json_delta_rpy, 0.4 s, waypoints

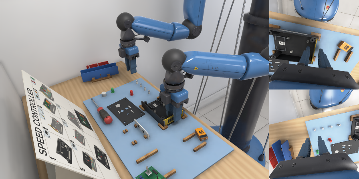R 390 -291 95, 0 0 -100, 3 100 0, 28. L 404 30 44, 0 1 -100, 0 100 1, 30. Camera 774 460 566, -37 -73 -57, -85 52 -10

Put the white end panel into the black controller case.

{"right": {"position": {"x": 31.9, "y": 66.5, "z": -2.4}, "rotation": {"roll": -0.1, "pitch": 0.1, "yaw": -20.3}}, "left": {"position": {"x": -1.8, "y": 24.6, "z": 42.4}}}
